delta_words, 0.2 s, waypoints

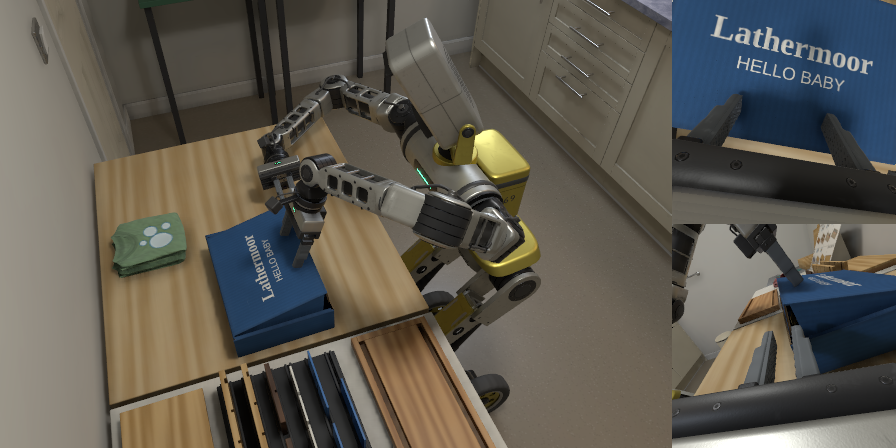R -139 960 1035, 26 1 -96, -96 12 -26, 19. L -118 927 841, -33 94 -11, -33 0 94, 90. Base. Camera 1052, -2 71 70, 100 2 0

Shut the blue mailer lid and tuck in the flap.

R up 15 away 13 tipaway 1 cw 2 tipright 1 L right 0 tipaway 0 B500500500
